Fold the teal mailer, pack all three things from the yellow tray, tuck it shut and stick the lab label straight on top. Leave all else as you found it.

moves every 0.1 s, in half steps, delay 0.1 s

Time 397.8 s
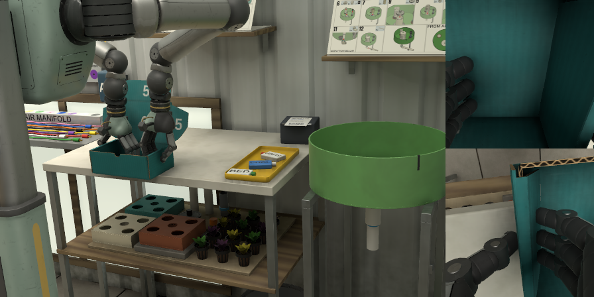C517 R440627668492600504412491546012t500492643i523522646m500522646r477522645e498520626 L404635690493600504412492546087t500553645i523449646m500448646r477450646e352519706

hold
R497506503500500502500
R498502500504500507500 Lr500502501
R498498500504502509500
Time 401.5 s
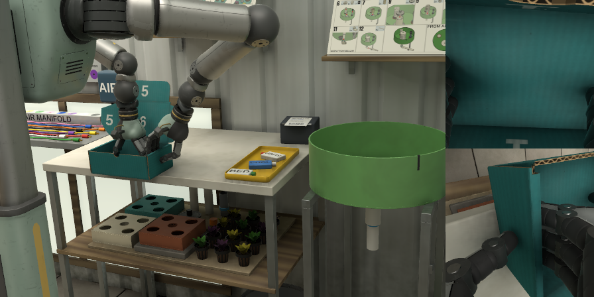C517 R441626668452584526426446539016t500489645i523522646m500523646r477523646e514528596 L417636680500600500411501547126t500576645i523428647m500428647r477429648e361521703

R495492503501500504500i500499500 Lr500495499
R497486503503500505500t500493500i500493500m500494500r500493500 Li500496499m500496499r500495498
R496478501507500511500t500492499 Lr500494498
R498474500509500521500t500493499m500495500 Li500496498m500496498r500494497
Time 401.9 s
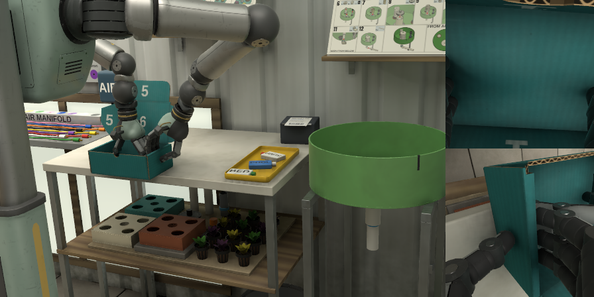C517 R440625668450582527427443538018t500484645i523519646m500520646r477520646e514528595 L418636680502600499412502547126t500576645i523427647m500427647r477428648e360522703

R503480497513500530500 Lt500499500m500496498r500494497
R507486496518500533500
R507492494518500535500
R505496497515500531500t500502500 Lr500495498
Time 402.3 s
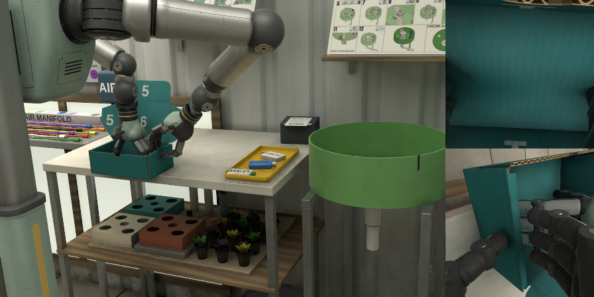C517 R441620668432564536444423530020t500478645i523516646m500516646r477516646e516532583 L418637679501600500411501546126t500575645i523425646m500426646r477426646e361522703

R503498497511500522500t500503500 Lr500495498
R500498498509500514500t500504500
R498498500t500505500
hold
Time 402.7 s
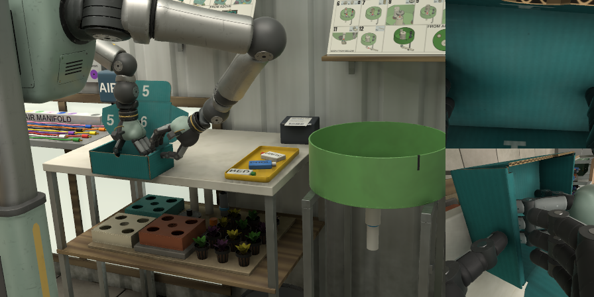C517 R442620667425553539453415524019t500479645i523516646m500516646r477516646e516535579 L418637679501600500411501547126t500575645i523425646m500425646r477426646e361522703

Rt500505499 Li500499500r500495499
Rt500506499 Lt500501500
Lt500511494i500489494m500489494r500489494
Rt500507498 Lt500518489i500484491m500484491r500486493
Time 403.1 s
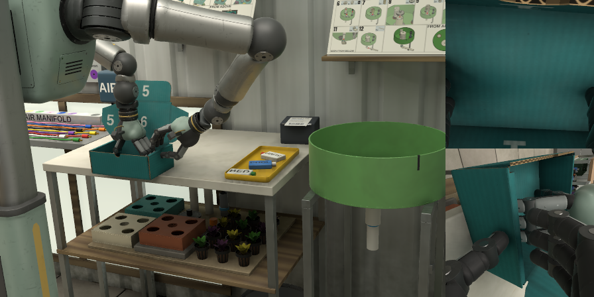C517 R442620667425553540453415524018t500480646i523516646m500516646r477516646e516535579 L418636679501600500411501546126t500575645i523425646m500425646r477426647e361522703

Lt500520486i500484491m500484491r500485492
Lt500517486i500484490m500484490r500484490
Rt500507498 Lt500512490i500485490m500486491r500484490
L499500496t500507495m500490494r500485490
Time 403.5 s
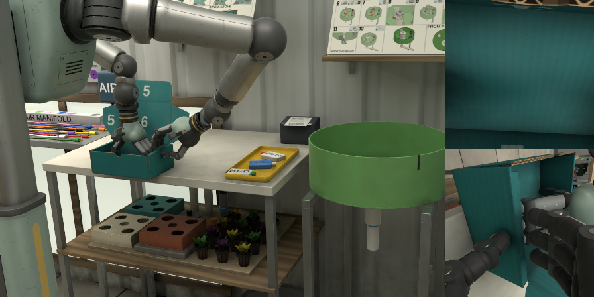C517 R442620667425553539453415524016t500482645i523516646m500516646r477516646e516535579 L418638679501600499411501546126t500590634i523411638m500411638r477412639e361523703

Lt500504498i500494497m500497499
hold
hold
Rt500503499
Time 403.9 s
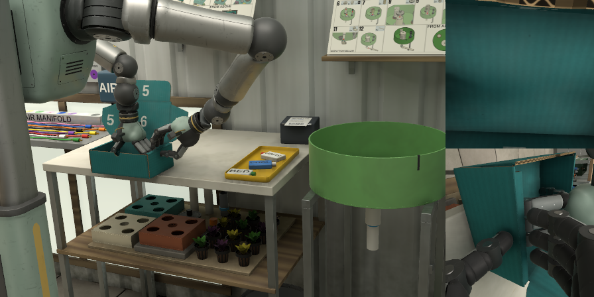C517 R442620667425553539453415524014t500484645i523516646m500516646r477516646e516535579 L418638679500600500411500546126t500590635i523407637m500407637r477407637e361523703

hold
Rt500502499 Lt500503498
Lt500502498
R496498499498500499500 Lm500502501
R496496499496500493500t500501499 Lm500503502r500497497
R496494501492500483500 Li500499500m500504503r500499500
